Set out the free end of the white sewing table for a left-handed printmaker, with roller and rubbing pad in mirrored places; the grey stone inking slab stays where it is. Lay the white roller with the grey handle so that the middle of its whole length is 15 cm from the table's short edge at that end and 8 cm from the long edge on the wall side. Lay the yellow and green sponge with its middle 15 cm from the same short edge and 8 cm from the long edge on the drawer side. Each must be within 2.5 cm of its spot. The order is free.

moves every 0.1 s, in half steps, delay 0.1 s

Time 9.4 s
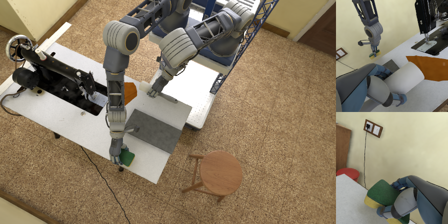C567 R472747292532589468459483411048t513508605i518568606m503568605r489565603e473645379 L501745382463593505542512590046t513491604i518432605m503432605r489432602e521636363

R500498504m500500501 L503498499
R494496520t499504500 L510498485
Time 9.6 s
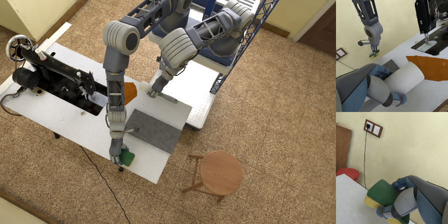C567 R472747292532589468459483411048t513507605i518569605m503568605r489565603e473645379 L501745382463593505542512590046t513491604i518432605m503432605r489432602e521636363

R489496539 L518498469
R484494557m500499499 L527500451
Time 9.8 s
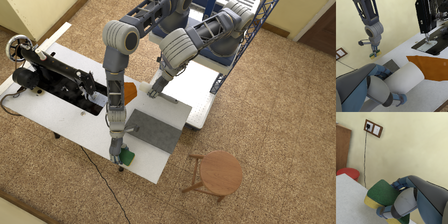C567 R471746294532589468459483411049t513507605i518569605m503568606r489565603e472643380 L503745379463593505542512590046t513491604i518432605m503432605r489432602e524635361

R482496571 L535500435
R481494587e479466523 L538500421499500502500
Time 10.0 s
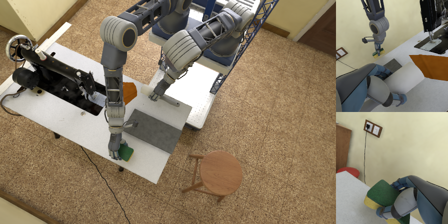C567 R469746301532589468459483411049t513507605i518569605m503568605r489565603e469640383 L506745374463593505542512590046t513491604i518432605m503432605r489432602e528634357

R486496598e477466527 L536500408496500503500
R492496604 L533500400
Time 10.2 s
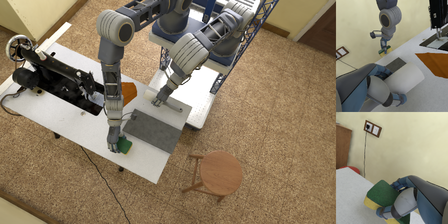C567 R467746311532589468459482411049t513506605i518569605m503568605r489565603e467636385 L509745364462593505542512590046t513491604i518432605m503432605r489432602e534632353

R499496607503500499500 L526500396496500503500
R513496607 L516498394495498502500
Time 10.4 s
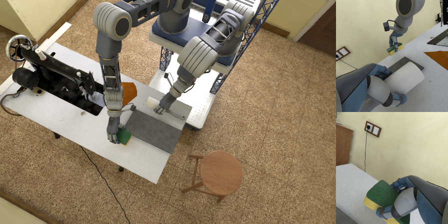C567 R466746322532589468458483411049t513506605i518569605m503568605r489565603e464632389 L513746353462592504542514590046t513491604i518432605m503432605r489432602e541630349

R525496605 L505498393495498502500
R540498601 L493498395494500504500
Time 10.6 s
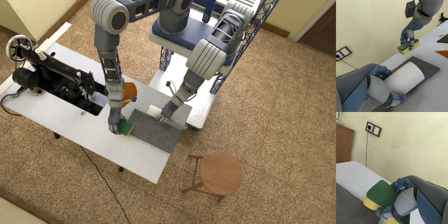C567 R468745333532589469458484411049t513506605i518569605m503568605r489565603e463630392 L514746342461592502541516590046t513491604i518432605m503432605r489432602e545629347

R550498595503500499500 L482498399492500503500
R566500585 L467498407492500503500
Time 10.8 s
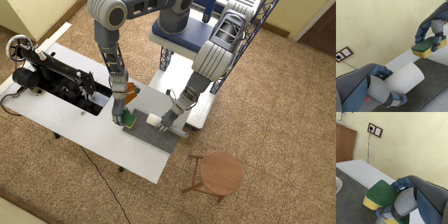C567 R473745344532589469458484411049t513506605i518569605m503568605r489565603e462628393 L512746330460592500541518589046t513491604i518432605m503432605r489432602e548629346

R577502578 L454496414494500504500
R587504567 L442498424494500504500
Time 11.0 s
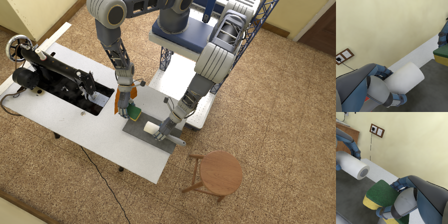C567 R480745353532590469458484411049t513506605i518569605m503568605r489565603e462629392 L508746320459591498541521589046t513491604i518432605m503432605r489432602e548630345

R593506554501500498500 L433500434492500503500
R600510542e531542457 L424502446492500503500
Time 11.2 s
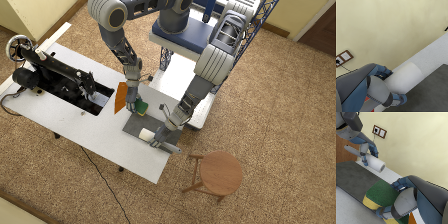C567 R490746359532590470458485411049t513506605i518569605m503568605r489565603e464632390 L501746312458591496541523588046t513491604i518432605m503432605r489432602e546632346

R603516532503500499500e539550450 L422504456494500504500
R599522521 L422512467
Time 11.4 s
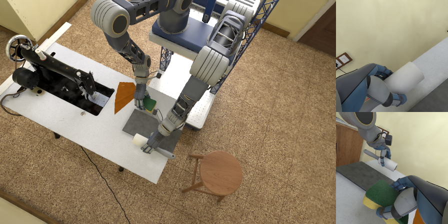C567 R500747363533590470458485410049t513506605i518569605m503568605r489565603e468638384 L493747306457590493541526587046t513491604i518432605m503432605r489432602e543636346

R588528513 L428520479497498501500
R566536507 L443528489
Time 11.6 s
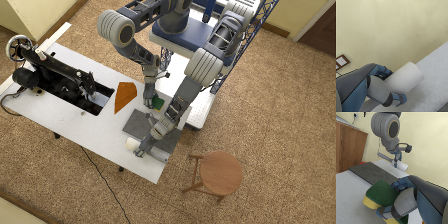C567 R511750365533590471458486410049t513506605i518569605m503568605r489565603e472645380 L485749303457590493541527587046t513491604i518432605m503432605r489432602e539641348

R547538501 L460534495
R527534500 L479532498
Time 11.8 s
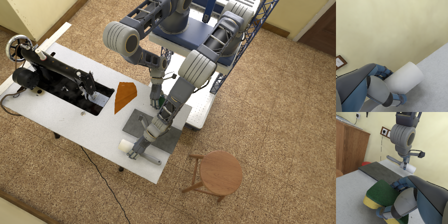C567 R517754366533590471458486410049t513506605i518569605m503568605r489565603e475651377 L479752301457590492540527587046t513491604i518432605m503432605r489432602e536646349

R513526502 L491524500
R504514500 L497512501
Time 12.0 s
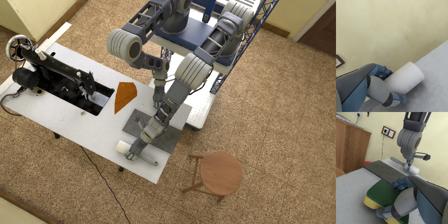C567 R519758366533590471458486410049t513506605i518569605m503568605r489565603e476655376 L477756301457590492540527587046t513491604i518432605m503432605r489432602e535649349

hold
hold
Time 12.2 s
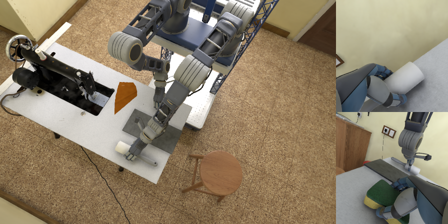C567 R519759365533590471458486410049t513506605i518569605m503568605r489565603e476656376 L477757301457590492540527587046t513491604i518432605m503432605r489433602e535650349

hold
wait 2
R499498502
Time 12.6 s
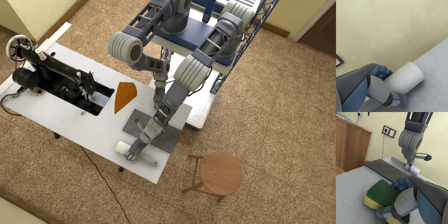C567 R519759365533590471458486410049t513506605i518569605m503568605r489565603e476656376 L477757301457590492540528587046t513491604i518432605m503432605r489433602e535650349

hold
hold
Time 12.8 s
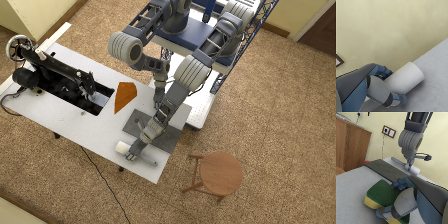C567 R519759365533590471458486410049t513506605i518569605m503568605r489565603e476656376 L477757301457590492540528587046t513491604i518432605m503432605r489433602e535650349

hold
Rt499504500i500500501m500501500r500499500 Lt500490499i499506499m500503499r500501500
Rt499498501i500506501m500507501r500507500 Lt500499500i500501500m500501500r500501500
Rt499492500i500511500m500513500r500515500 Lt500502500i500498500m500498500r500498500
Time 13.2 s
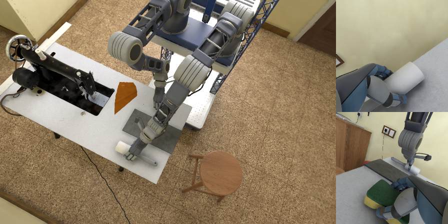C567 R519759365533590471458486410054t513505605i518572606m503571605r489568603e476656376 L477757301457590492540528587047t513492604i517432605m503432605r489432602e535650349

Rt500491500i500511499m500513500r500516499 Lt500503500i500496500m500495500r500495500
Rt500492499i500508499r501512499 Lt500507500i500491500m500490500r500490500
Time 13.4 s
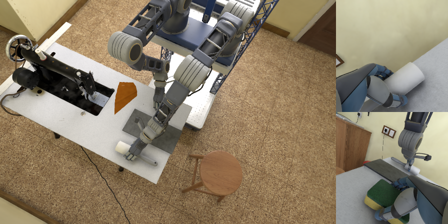C567 R519759365533590471458486410068t512499605i518579606m503580606r489579603e476656376 L477757301457590492540528587051t513494604i518430605m503430605r489430602e535650349

Rt500496500r500505499 Lm500492500
Rr500501500 Lt500503500
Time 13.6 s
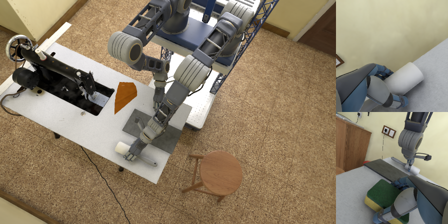C567 R519759365533590471458486410076t513495605i518583605m503583605r490584602e476656376 L477757301457590492540528587062t513498605i518424605m503424605r489424602e535650349

Li500499500m500499500
R498492504t500501500 L505490503
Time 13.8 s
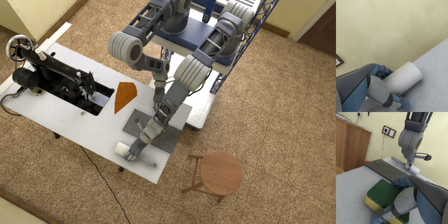C567 R519759365533590471458486410076t512495605i518583605m503583605r489584602e476656376 L477757301457590492540528587064t513499604i518423605m503423605r489422602e535650349

R495478506 L512476504500502500500
R490460506 L515460505
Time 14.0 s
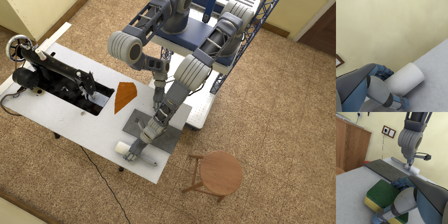C567 R518757366533590471458486410075t513496605i518583605m503583605r489584602e475654377 L478755301457590492541528587063t513499604i518423605m503423605r489422602e536647349

R488446505 L517446506
R486434497 L515434514
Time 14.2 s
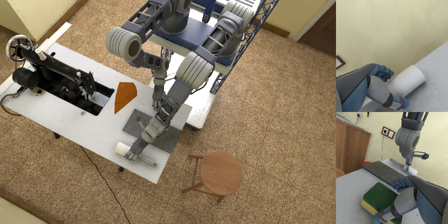C567 R517752366533590471458486410075t512496605i518583605m503583605r489584602e474648378 L479750302456590492541528587063t513499604i518423605m503423605r489422602e537642349

R484424483 L517424524
R481426470498498499500 L519424534
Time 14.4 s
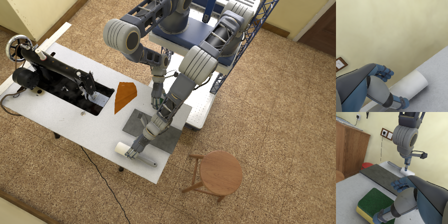C567 R515744365533590471458486410075t512496605i518583605m503583605r489584602e474638380 L481742304457590492541528587063t513499604i518423605m503423605r489422602e538633350

R481436463 L520434540
R482450461500500500500 L518450540
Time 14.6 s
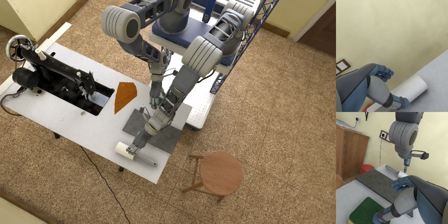C567 R513737361533590471459486410075t512496605i518583605m503583605r489584602e474628383 L483735308457590492541528587063t513499604i518423605m503423605r489422602e539626352

R482462464 L516464535
R487476478 L512478524
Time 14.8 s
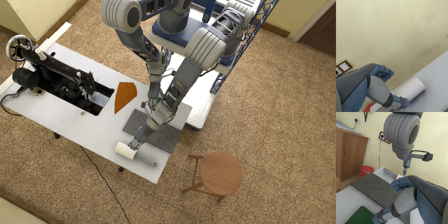C567 R511733357533590471458486410075t512496605i518583605m503583605r489584602e476621385 L485731312457590492541528587063t513499604i518423605m503423605r489422602e540621354

R494488490 L507488513
hold
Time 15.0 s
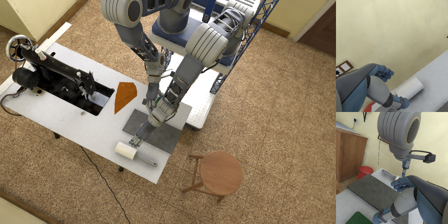C567 R510731355533590471458486410075t512496605i518583605m503583605r489584602e476619386 L485729313456590492541528587063t513499604i518423605m503423605r489422602e540619354

hold
hold
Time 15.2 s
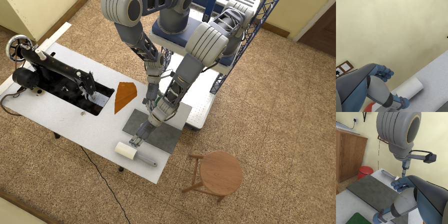C567 R510731355533590471458486410075t512496605i518583605m503583605r489584602e476619386 L485729314457590492541528587063t513499604i518423605m503423605r489422602e540619354

hold
hold
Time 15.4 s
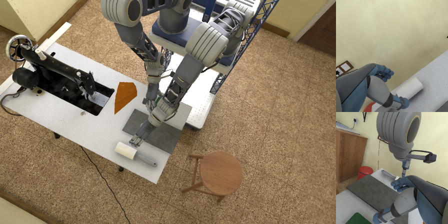C567 R510731355533590471458486410075t512496605i518583605m503583605r489584602e476619386 L485729314457590492541528587063t513499604i518423605m503423605r489422602e540619354

hold
hold
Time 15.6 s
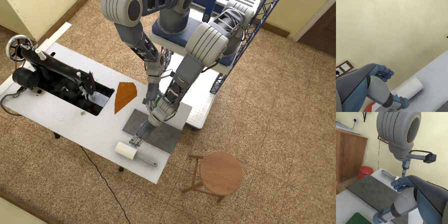C567 R510732355533590471458486410075t512496605i518583605m503583605r489584602e476619386 L486729313457590492541527587063t513499604i518423605m503423605r489422602e540619354

hold
hold
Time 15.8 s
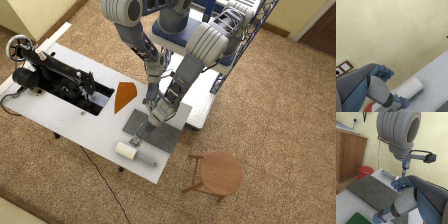C567 R510732355533590471458486410075t512496605i518583605m503583605r489584602e476619386 L486729313457590492541527587063t513499604i518423605m503423605r489422602e540619354

done
